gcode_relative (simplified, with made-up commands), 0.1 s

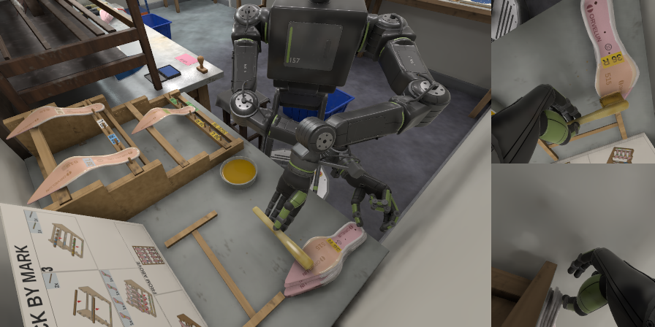R 576 217 836, 96 -1 -27, 4 99 10, 39, tips 14 20 125, 24 74 126, 6 74 125, -10 40 66, -22 39 60. L 658 -6 876, 85 -35 -38, 36 -14 92, 3, tips 12 -39 123, 21 -55 127, 4 -58 126, -12 -58 121, -28 -65 110. Base. Camera 928 -15 1387, -65 -16 -75, -23 97 -1

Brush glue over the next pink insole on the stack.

T1 G91 G1 X0.1 Y0.3 Z-0.2 A0.0 B0.0 C0.0 S41.4
T2 G91 G1 X10.3 Y3.9 Z-2.1 A-0.5 B-0.5 C-0.2 S0.0
